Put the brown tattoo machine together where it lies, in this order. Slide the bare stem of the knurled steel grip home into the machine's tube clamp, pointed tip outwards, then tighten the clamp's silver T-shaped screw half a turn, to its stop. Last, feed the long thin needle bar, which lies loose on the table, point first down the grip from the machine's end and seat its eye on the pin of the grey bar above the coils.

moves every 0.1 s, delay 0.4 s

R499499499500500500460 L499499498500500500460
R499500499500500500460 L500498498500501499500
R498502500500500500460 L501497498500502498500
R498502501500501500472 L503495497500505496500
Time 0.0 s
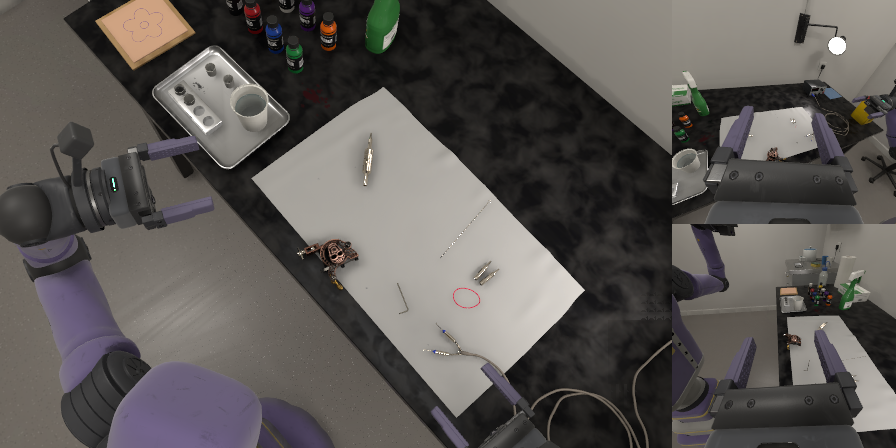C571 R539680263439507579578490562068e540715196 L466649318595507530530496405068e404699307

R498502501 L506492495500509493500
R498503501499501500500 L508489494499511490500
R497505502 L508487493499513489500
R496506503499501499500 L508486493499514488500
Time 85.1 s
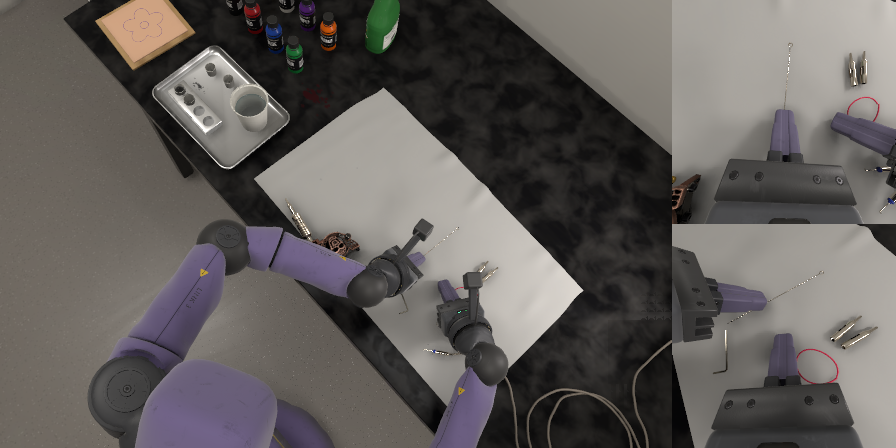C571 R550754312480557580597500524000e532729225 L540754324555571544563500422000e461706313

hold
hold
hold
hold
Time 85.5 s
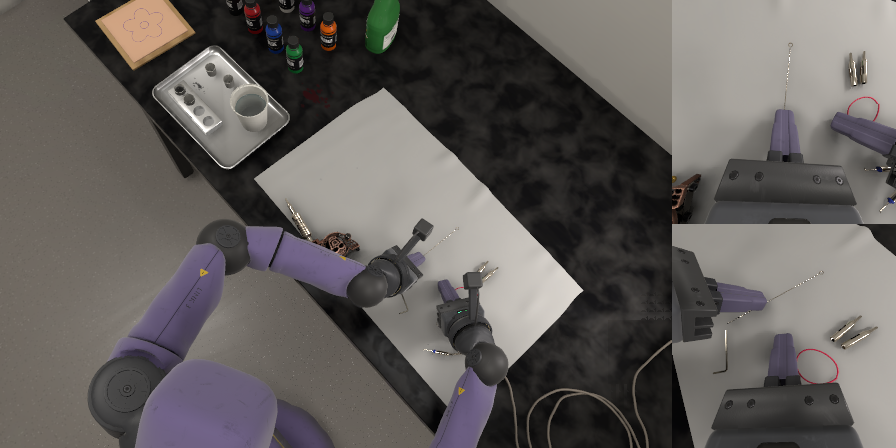C571 R550754312480557580597500524000e532729225 L540754324555571544563500422000e461706313

hold
hold
L498500497
L496500496
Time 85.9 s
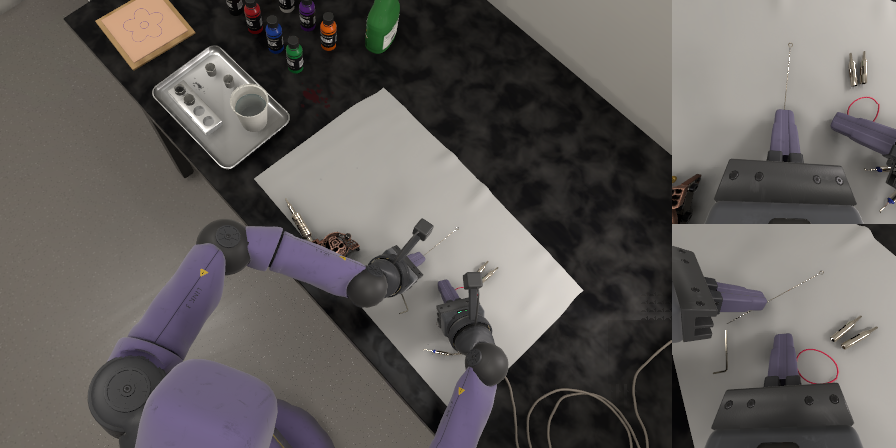C571 R550754312480557580597500524000e532729225 L540754324555571544563500422000e461706313

L494499495
L493499494
L493500494
L493500494
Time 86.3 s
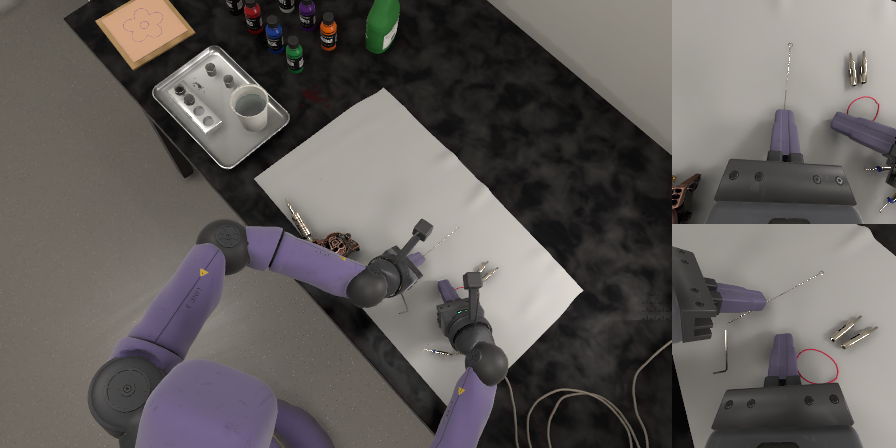C571 R550754312480557580597500524000e532729225 L540754323555571544563500422000e460706314

L493499493
L493499493
L493500494
L493500494
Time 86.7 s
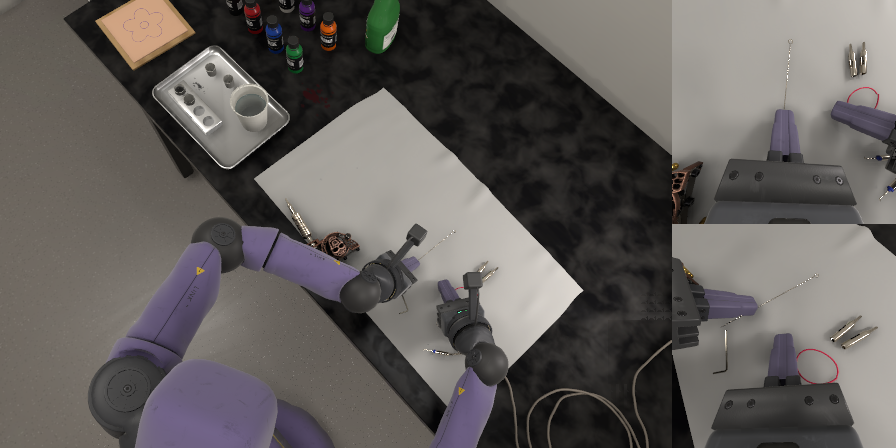C571 R550754312480557580597500524000e532729225 L537754321555571544563500422000e458706314

L495500495
L497500497
L498500498
hold
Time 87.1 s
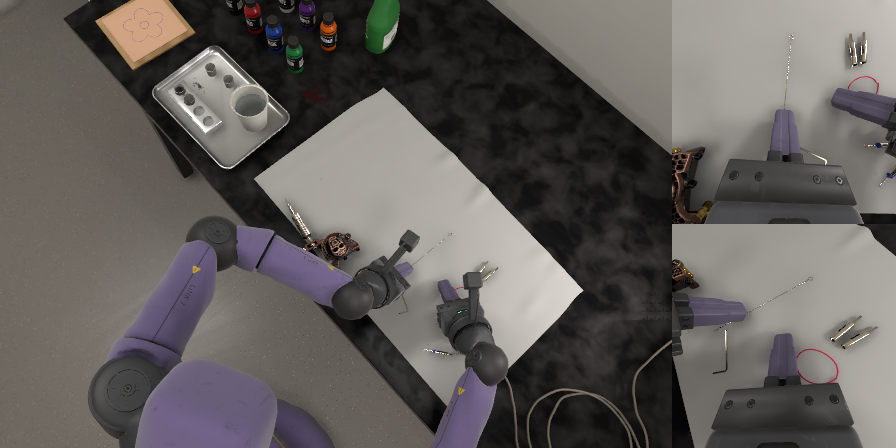C571 R550754312480557580597500524000e532729225 L534754319555571544563500422000e456707315

hold
L499497499
L499496499
L500497499
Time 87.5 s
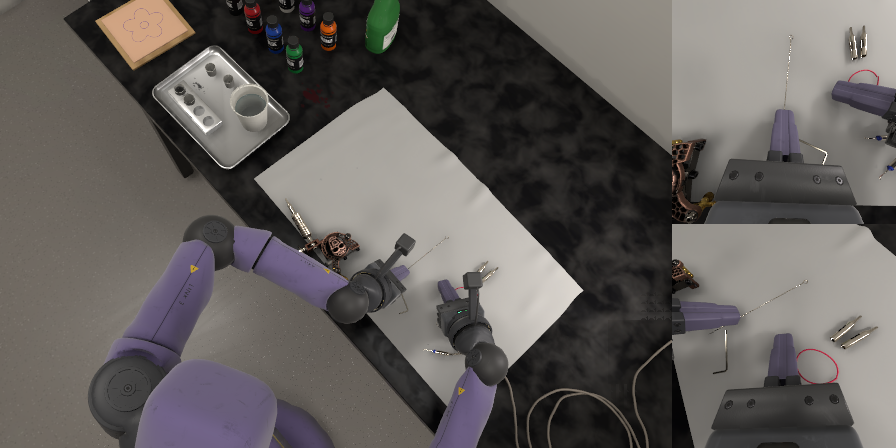C571 R550754312480557580597500524000e532729225 L533754318555571544563500422000e456707315

hold
hold
hold
L503496502500500500514
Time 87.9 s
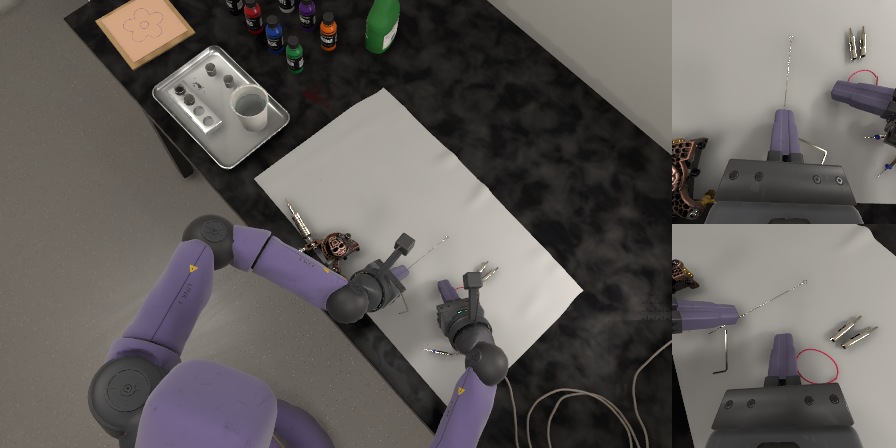C571 R550754312480557580597500524000e532729225 L533753318555571544563500422000e456706315

L508493506500500500512
L516494513500500501500
L524498519499501502500
L528500523498501502500
L529499523498501502500
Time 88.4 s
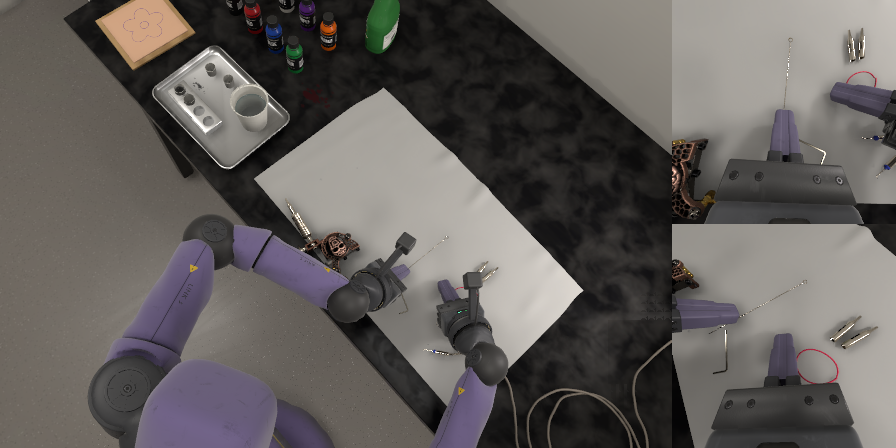C571 R550754312480557580597500524000e532729225 L534752319555571544563500422000e457705315

L525499520499501502500
L519499515499500501500
L512499510
L506499505
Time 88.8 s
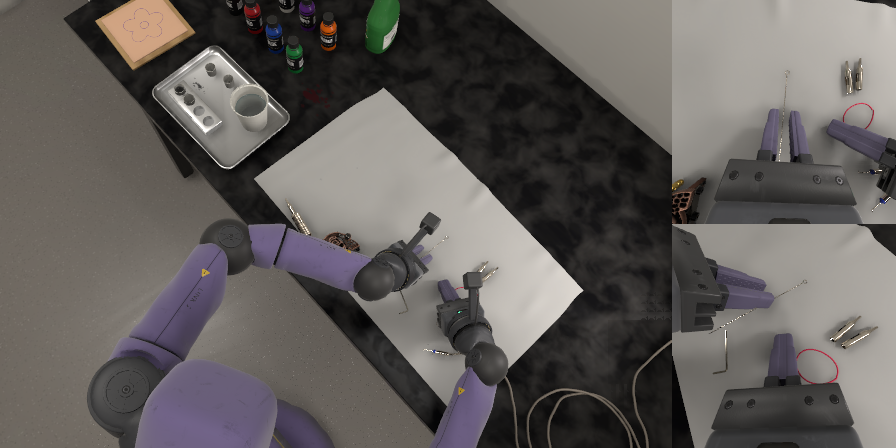C571 R550754312480557580597500524000e532729225 L546752328553574542562500422012e467704311

L502499501
hold
hold
hold
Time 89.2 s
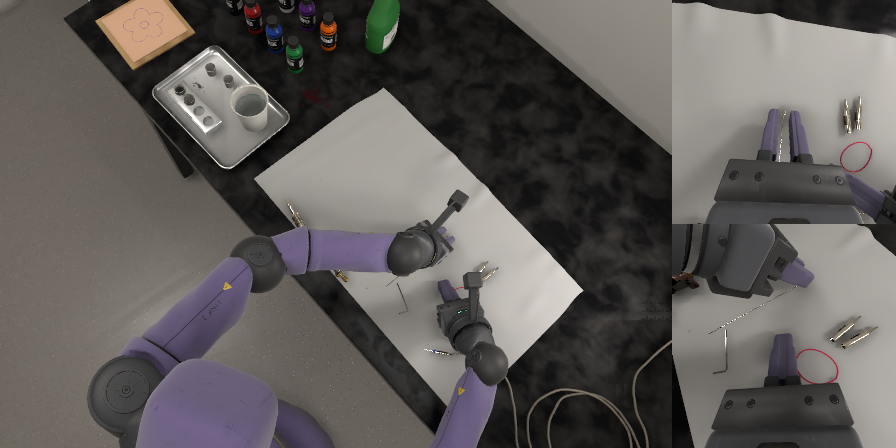C571 R550754312480557580597500524000e532729225 L554752335552575541562500422012e475704305

hold
hold
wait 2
L498501499500501501500
L499503499
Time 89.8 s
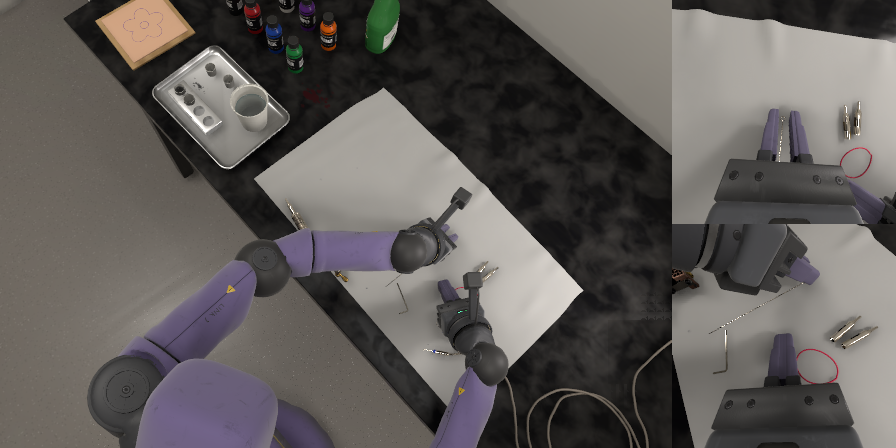C571 R550754312480557580597500524000e532729225 L554752335552575541562500422012e475705305

L500503499
L499502499
L498502498
hold
L498500498
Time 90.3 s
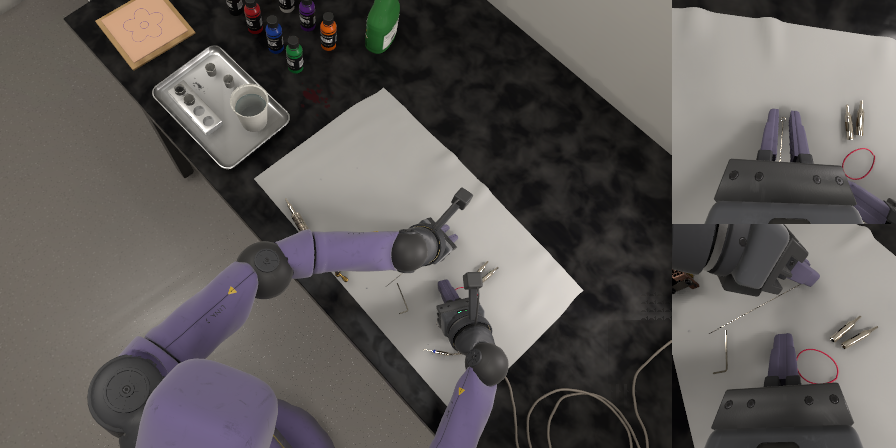C571 R550754312480557580597500524000e532729225 L555754335552576540561500421012e476705304

hold
hold
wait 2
L498499498
hold
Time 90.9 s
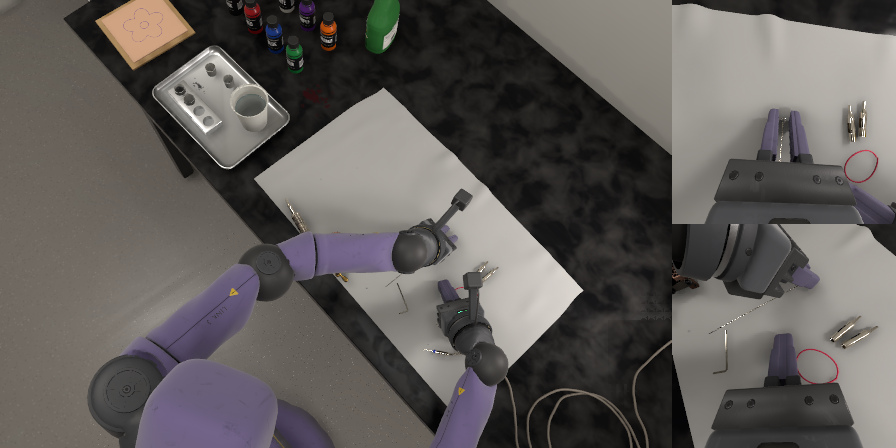C571 R550754312480557580597500524000e532729225 L555754335552576540561500421012e476706304

L499498499
hold
L498500498
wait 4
L498500499500500501494
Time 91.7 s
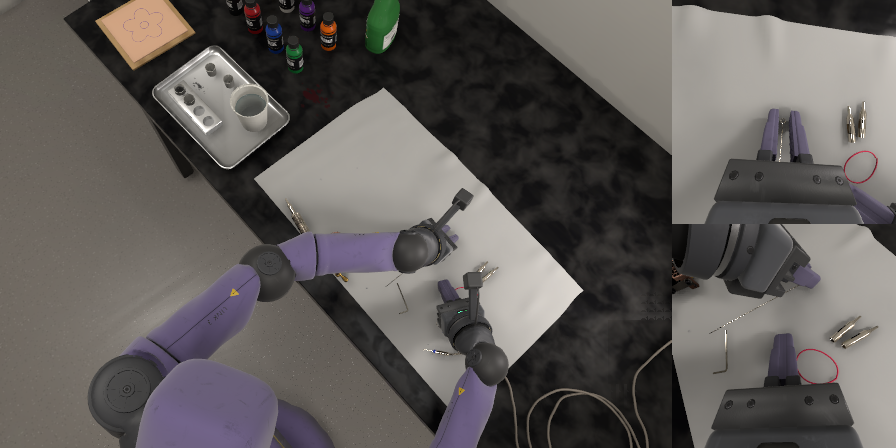C571 R550754312480557580597500524000e532729225 L555754335552575540561500421012e476706304

L498500499500500501494
L498500498500500500494
L498500498500499500504
hold
L498500498500500500497
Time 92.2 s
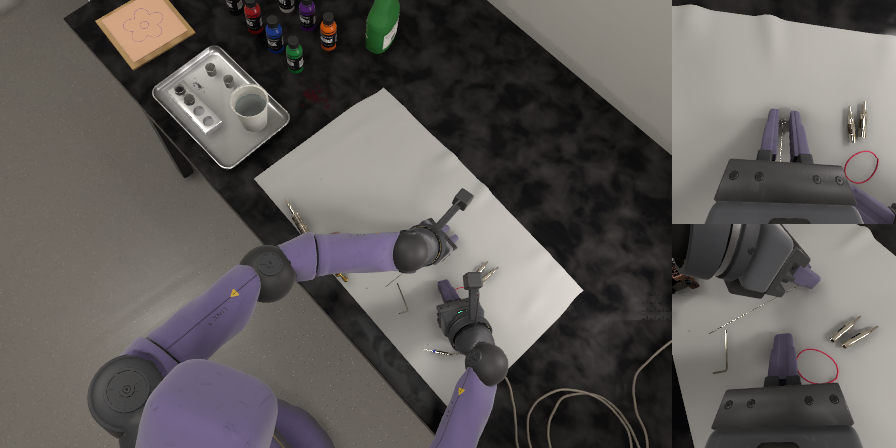C571 R550754312480557580597500524000e532729225 L555754335551576541561501421002e477706303

R498502499
L498500499500500500505
hold
hold
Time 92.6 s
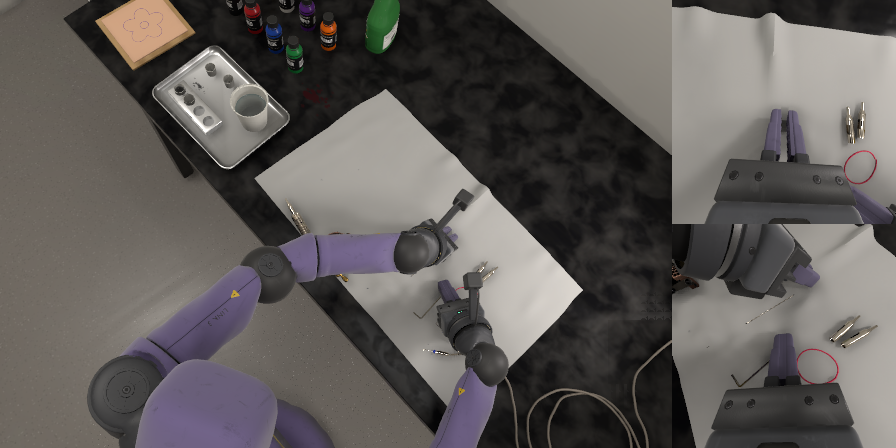C571 R550754312480557580597500524000e532729225 L555754335551576541562500421002e477706303

hold
hold
hold
hold
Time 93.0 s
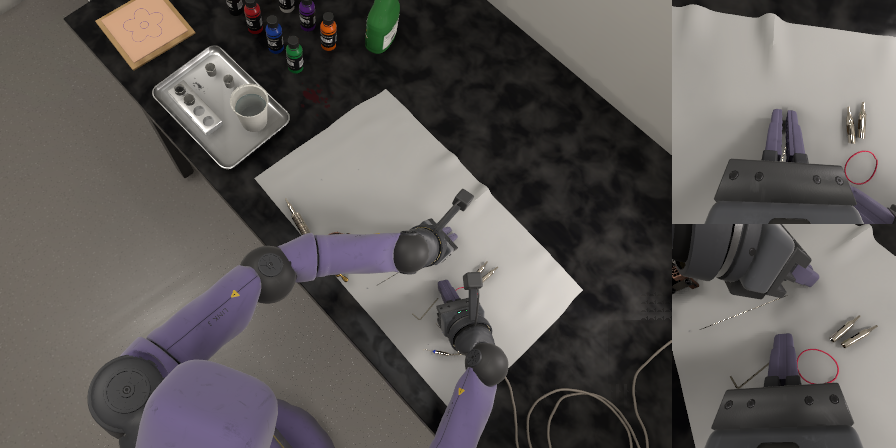C571 R550754312480557580597500524000e532729225 L555754335551576541562500421005e477706303

hold
hold
hold
hold
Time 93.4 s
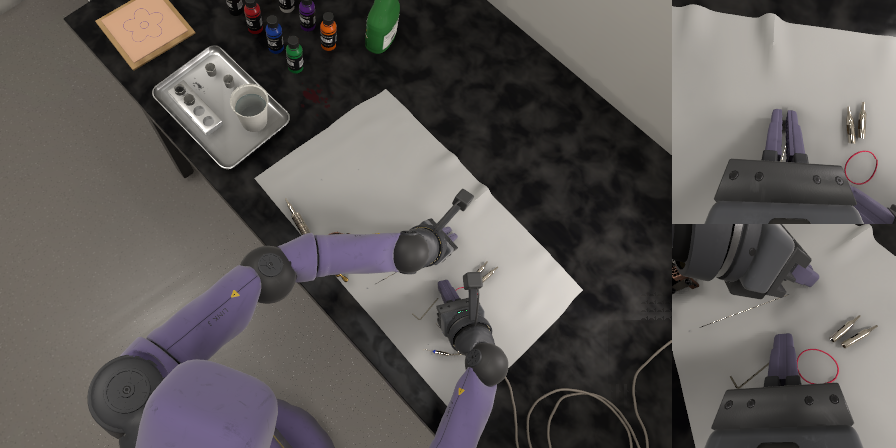C571 R550754312480557580597500524000e532729225 L555754335551576541562500421005e477706303

hold
hold
hold
hold
